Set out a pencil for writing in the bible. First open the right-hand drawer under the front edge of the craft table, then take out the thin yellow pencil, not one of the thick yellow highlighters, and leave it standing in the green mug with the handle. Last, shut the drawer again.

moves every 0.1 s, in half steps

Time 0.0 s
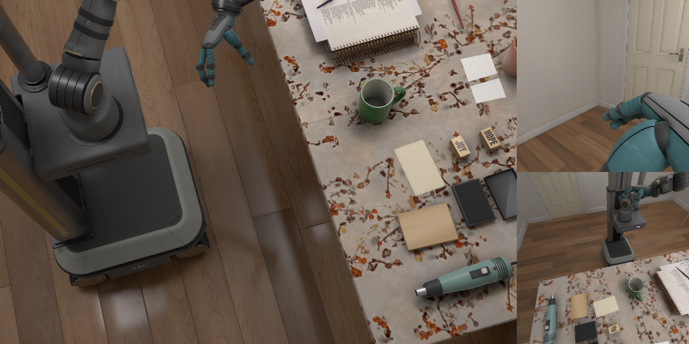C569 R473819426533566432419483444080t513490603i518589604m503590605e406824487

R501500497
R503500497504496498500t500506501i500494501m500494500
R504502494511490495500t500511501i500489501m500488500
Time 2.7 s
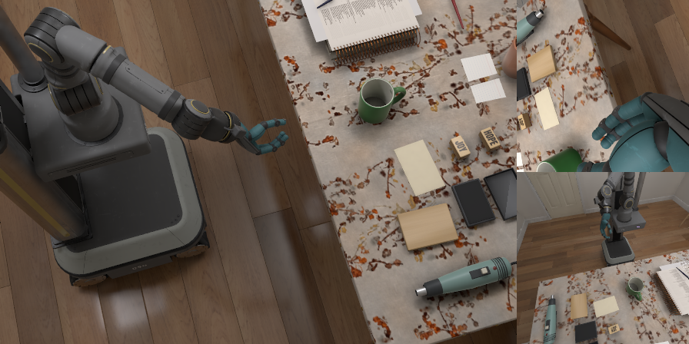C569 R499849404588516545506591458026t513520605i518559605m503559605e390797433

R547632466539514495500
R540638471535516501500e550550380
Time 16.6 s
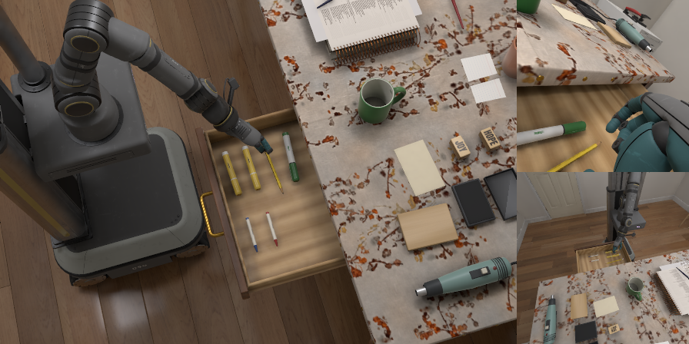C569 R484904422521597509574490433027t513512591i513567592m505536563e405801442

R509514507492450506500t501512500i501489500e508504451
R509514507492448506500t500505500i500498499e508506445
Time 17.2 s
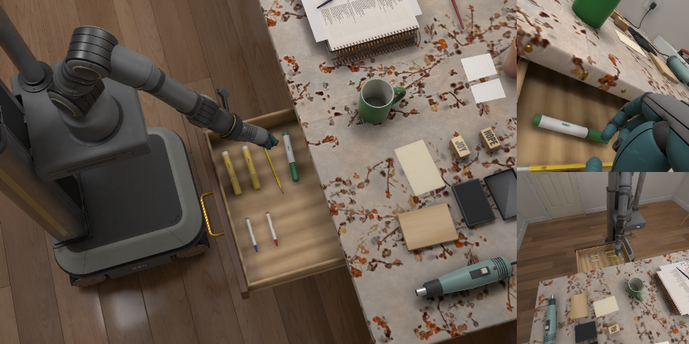C569 R485909424512599508595491471013t514520591i515555591m505536562e407803427

R512524508492450506500e504534403
R512526508492450506500t500505498i500495498m500501500e507538411
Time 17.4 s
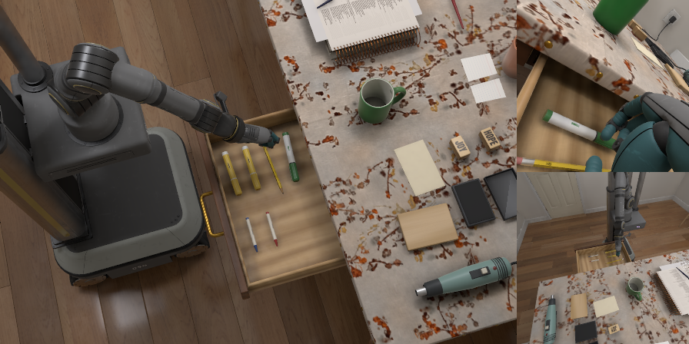C569 R486911424509599506599492485010t514522590i515555592m505536562e407805419

R512528508492450506500t501511496i502489495m500500498
R510530509493450505500t500501500i500501500m500500501
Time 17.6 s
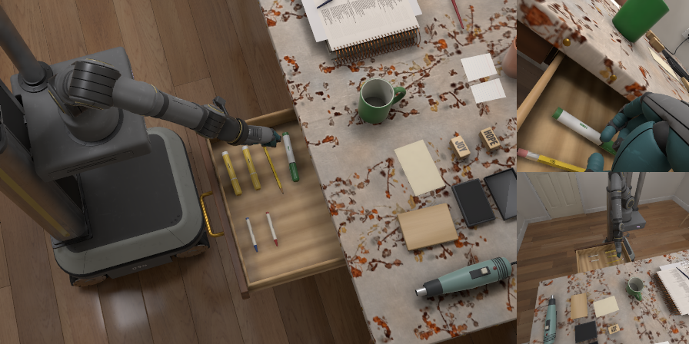C569 R487913425506600505600494499005t514526589i515550590m505537561e408808412

R510532509492450506500t500498502m500500501
R507532508493454505500
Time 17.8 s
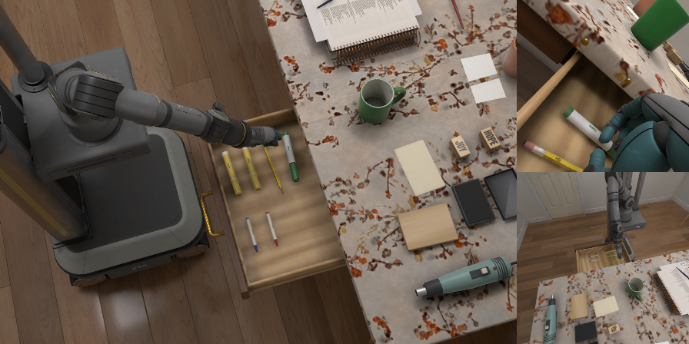C569 R488916426504600503599495514005t515527589i515552590m505536562e409812408

R507526508493460505500
R504520505494470502500t500499500
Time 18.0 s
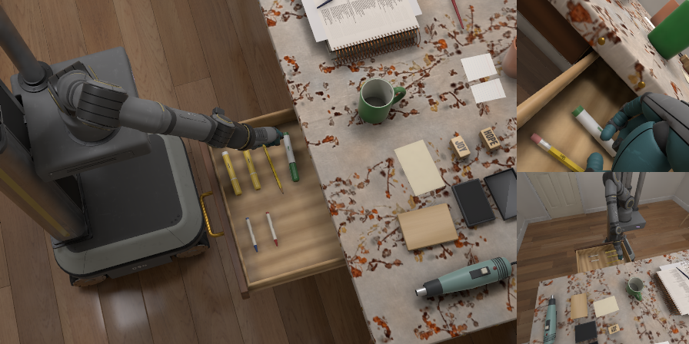C569 R488918426502600502597497526008t515524591i515555591m505537562e411814405

R503510503496482502500
hold
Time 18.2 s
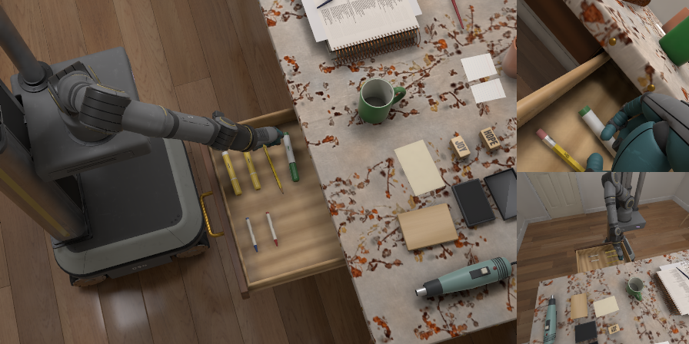C569 R488920427502600501595498533009t514524590i515555591m505537562e412816404

hold
R500500500
hold
R500502500
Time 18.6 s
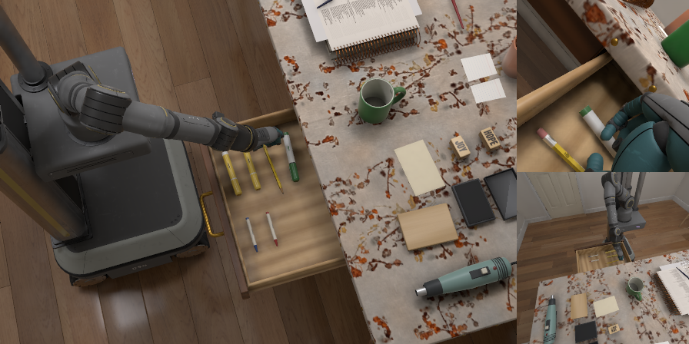C569 R489920426502600500594498534009t515524590i515555591m505537562e412816404

R499512503
R499526503
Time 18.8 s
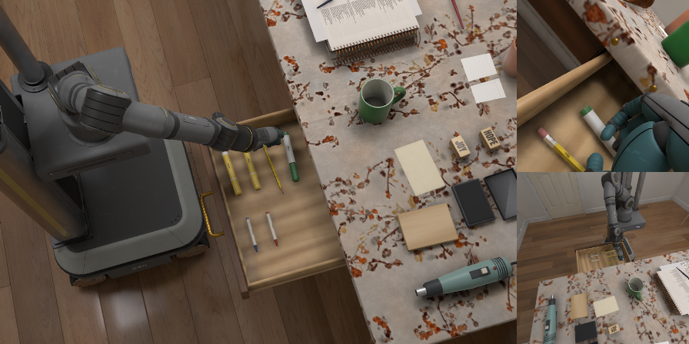C569 R488920427502600500594498534009t515524590i515555591m505537562e412816404

R497540503
R497548503
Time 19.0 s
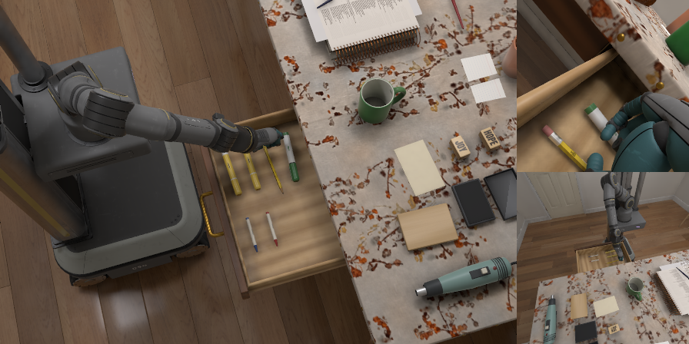C569 R488923427502600500594498534009t515524590i515555591m505537562e413818403

R497546503
R498538501e512534476
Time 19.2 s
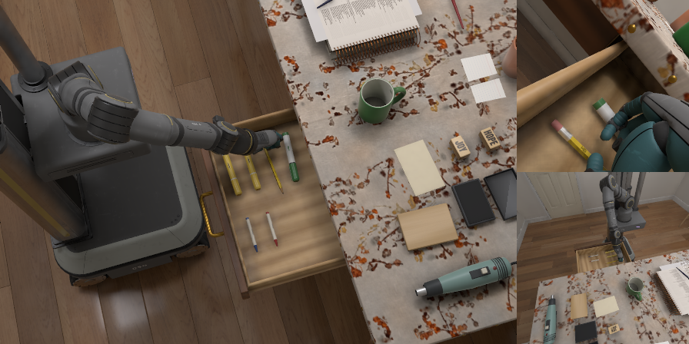C569 R488927427502600500594498534009t515524590i515555591m505537562e415821401

R500528500e506528478
R500520500
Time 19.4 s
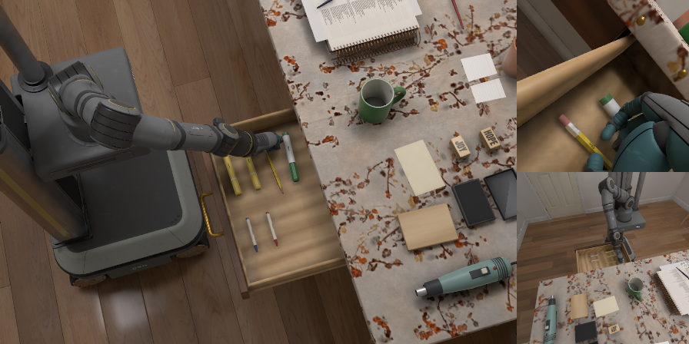C569 R488929427502600500594498534009t515524590i515555591m505537562e415824399

R502512499
hold
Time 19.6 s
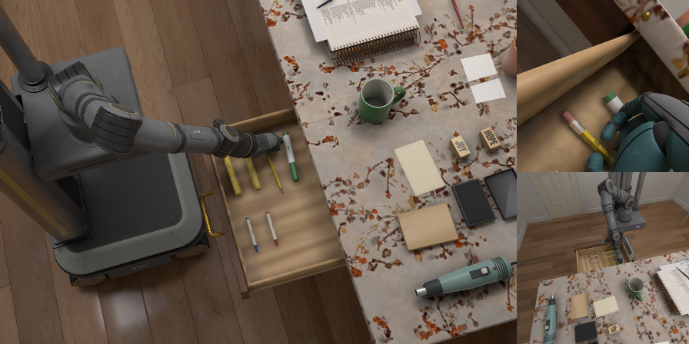C569 R488931427502600500594498534009t515524590i515555591m505537562e416825398

Ri499500501
R500504500
hold
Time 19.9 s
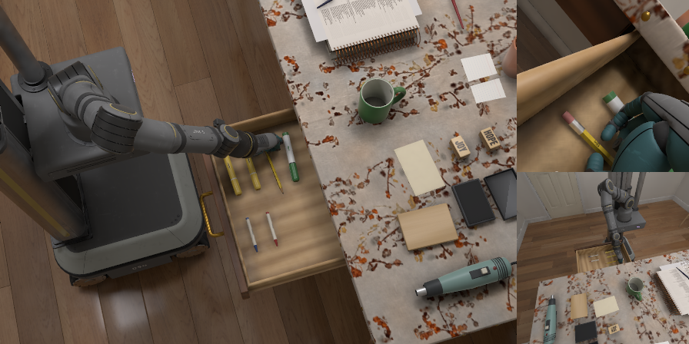C569 R488931427502600500594498534008t514524590i515554591m505537562e416825398

Rt500500501
Rt500504501i500496501
hold
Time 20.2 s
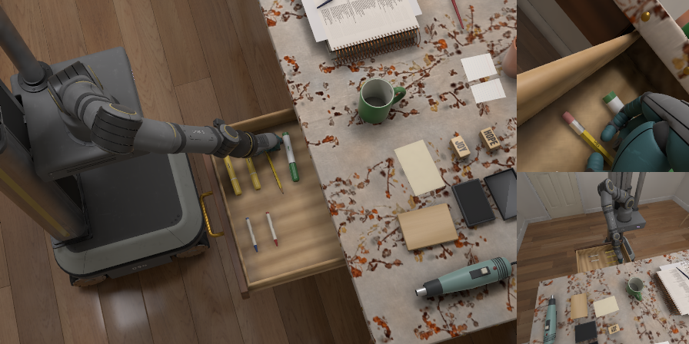C569 R488931427502600500594498534006t514526590i515553591m505537562e416825398

Rt500504500i500495500
Ri500495500
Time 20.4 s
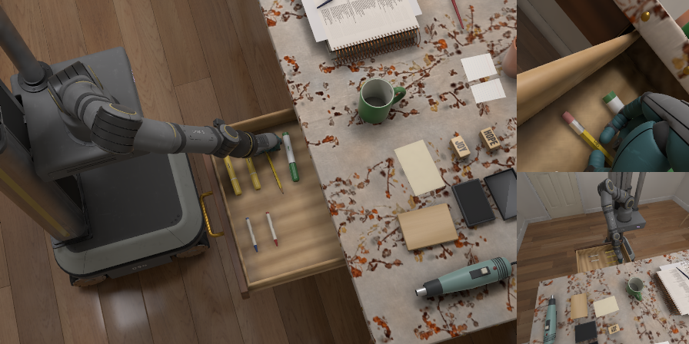C569 R488931427502600500594498533003t514528590i515550591m505537562e416825398

hold
Rt500499501i500496501
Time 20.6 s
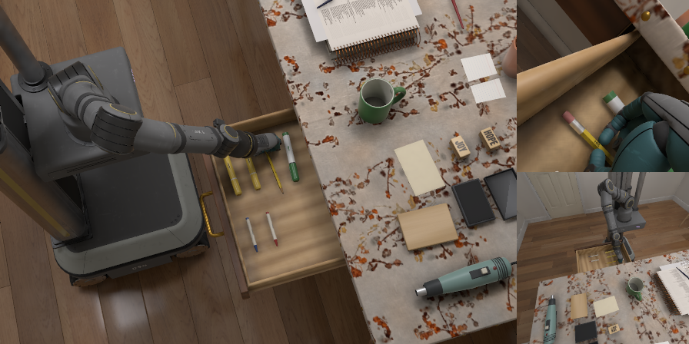C569 R488931427502600500594498533001t514528590i515548591m505537562e416825398

Rt500496501i500496501
Ri500496501
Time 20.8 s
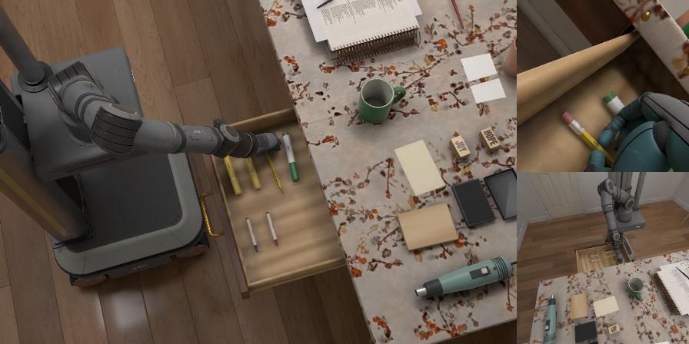C569 R488931427502600500594498533001t514527590i516546591m505537562e416825398

Ri500496500
Rt500502500i500500499
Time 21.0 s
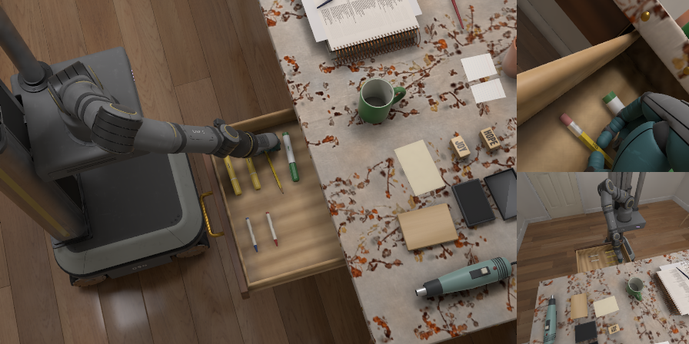C569 R488931427502600500594498533001t514526590i516544591m505537562e416825398

Rt500505499i500499499m500500497
hold
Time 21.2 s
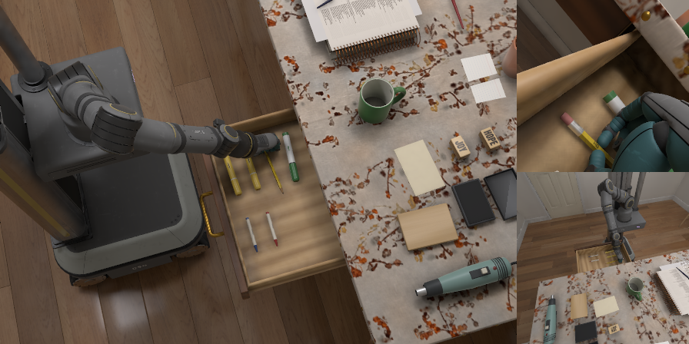C569 R488931427502600500594498533000t514528590i516545590m505537561e416825398

R502498499i500498499
R500492500m500500497
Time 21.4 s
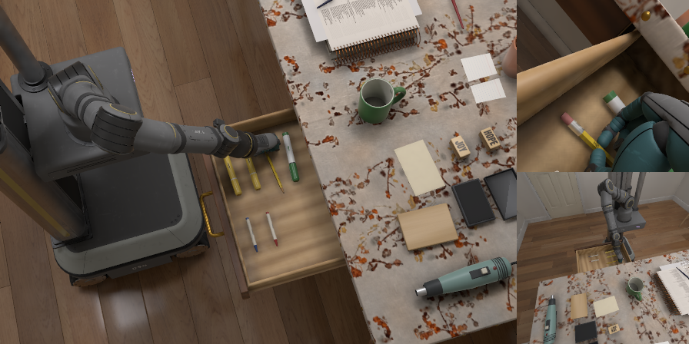C569 R488931427502600500594498533000t514529590i516545590m505537560e416825398

R500482500i501497499
R500474500t501503499m500500497
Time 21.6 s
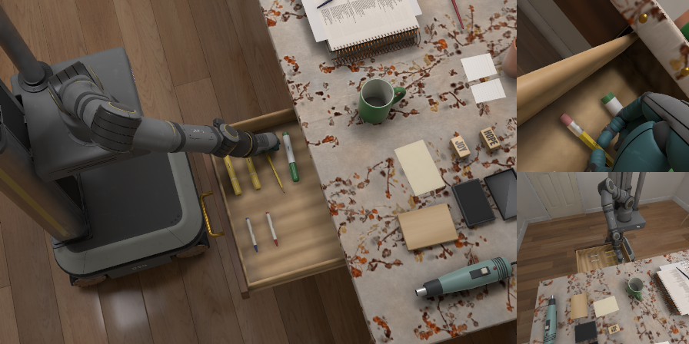C569 R488929427502600500594498533000t514529590i516544591m505537558e415824398

R500466500m500500497
R501458502i500497499
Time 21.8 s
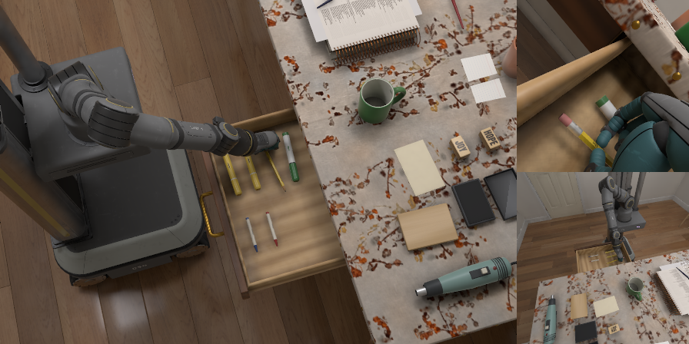C569 R488927427502600500594498533000t515529590i517544591m505537556e414822399

R501452502m500500498
R501452502t500503499m500501499
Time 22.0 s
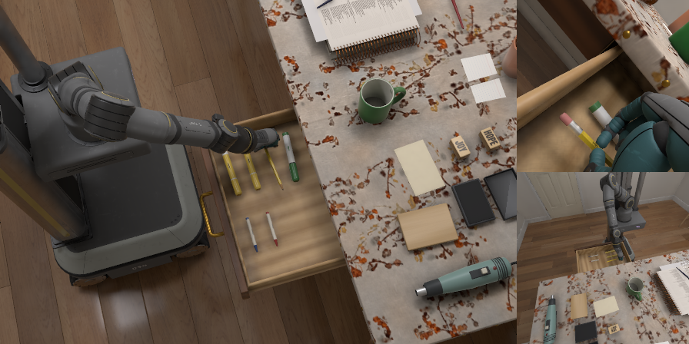C569 R488923427502600500594498533000t515529590i516544591m505537555e413819402

R502462499t500504499i500496498
R502476499
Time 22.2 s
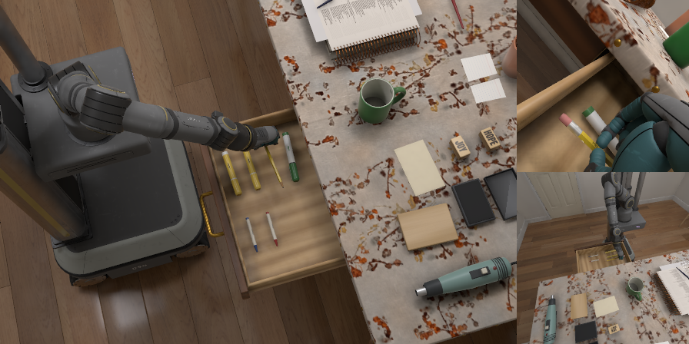C569 R488920427502600500594498533000t514529590i516544591m505538554e412816404

hold
hold
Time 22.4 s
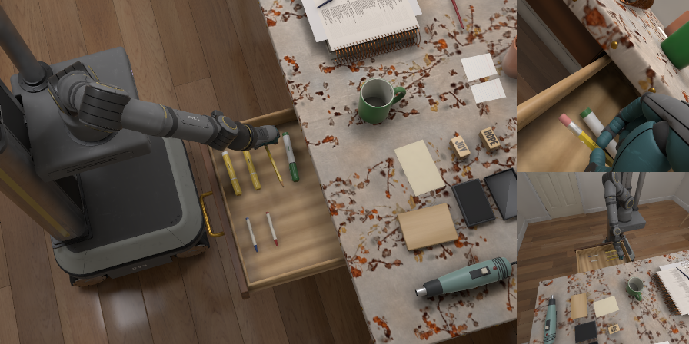C569 R488919427502600500594498533000t514529590i516544592m505538554e411815405

hold
hold
R503478501507506497500
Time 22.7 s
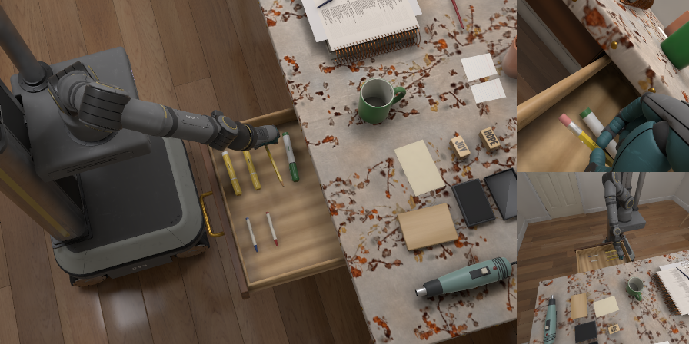C569 R488919427502600500594498533000t514529590i516544592m505538554e411815405

R507452501516514496500
R511420500523522493500
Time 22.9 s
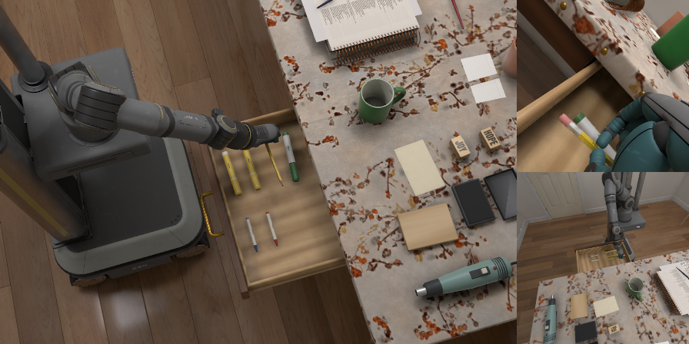C569 R489914427503600505596495529000t514529590i516544592m505538554e409814405

R513400501529528490500
R516390502534532488500
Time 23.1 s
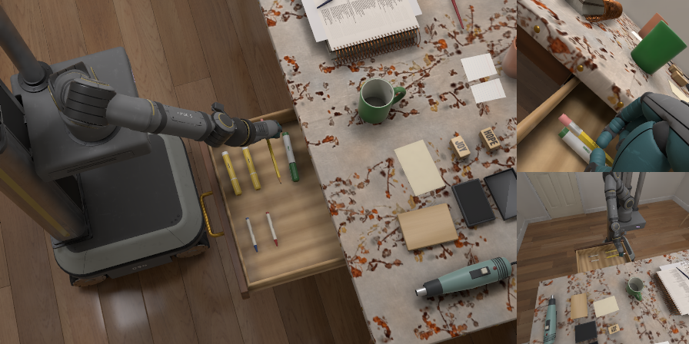C569 R490906428507599512597491521000t514529590i516544592m505538554e405811406

R520388502536534487500
R530394505536534487500
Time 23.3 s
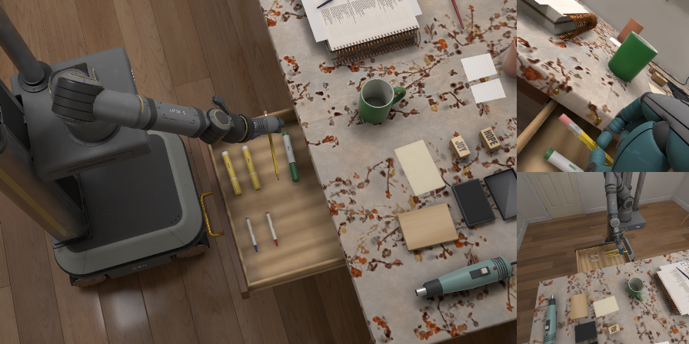C569 R492897428512597521598486510000t514530590i516544592m505538554e400808406

R540402507536534487500
R552414511536534487500
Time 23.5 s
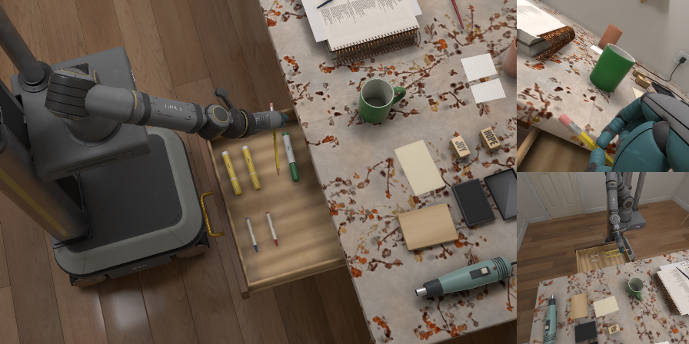C569 R495889429518594529598482499000t514530590i516544592m505538554e397807408

R564424513536534487500
R573434515536534487500
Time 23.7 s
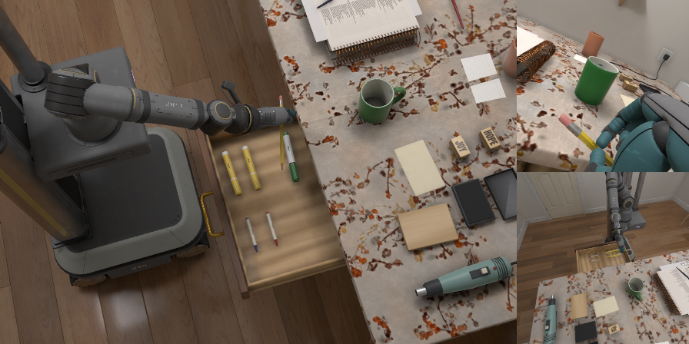C569 R500882430524590537597479487000t514530590i516544592m505538554e396806408

R581440519536534487500
R584444522536534487500
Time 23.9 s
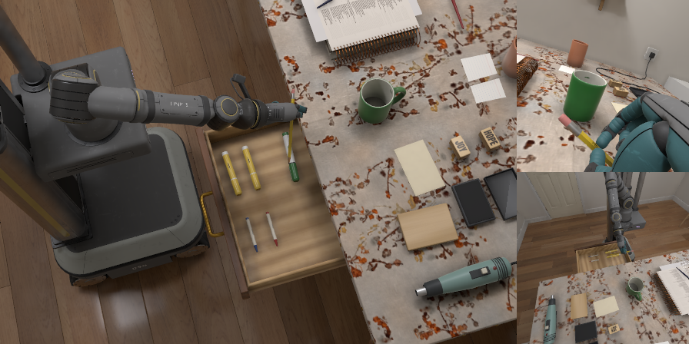C569 R507877432531585543594477476000t514530590i516544592m505538554e398808406

R586446521536536487500
R586448521536536487500
